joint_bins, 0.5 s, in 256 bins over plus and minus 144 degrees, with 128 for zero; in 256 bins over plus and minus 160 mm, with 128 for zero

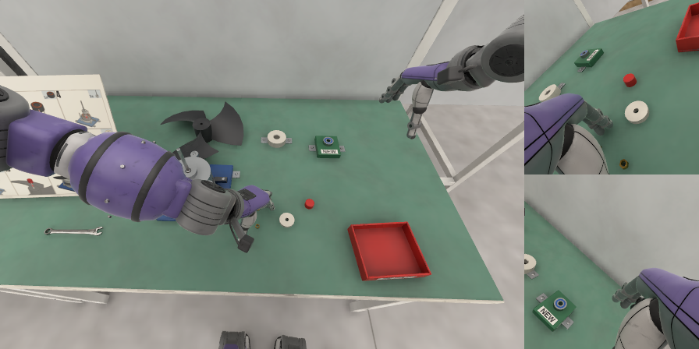R joints 101 66 -88 105 69 -56 33, 528 -265 209, 0 0 -100, 97 23 0, 96, tips 15 -12 123, 21 106 124, 4 106 125, -13 107 122. L joints 94 38 -123 127 18 -55 88, 332 36 23, -8 -2 -100, -84 53 5, 96, tips 16 10 124, 23 -103 125, 6 -103 126, -10 -40 66. Torso joints 503. Base. Head 4 55. Camera 115 5 536, 57 4 -82, 8 -100 0

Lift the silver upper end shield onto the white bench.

128 128 128 128 128 128 128 255 128 128 128 128 128 128 128 128 128 128 128 128 131 128 128 131 131 127 128 191 128 113 130 128 139 129 128 140 129 128 128 128 128 128 128 128 128 128
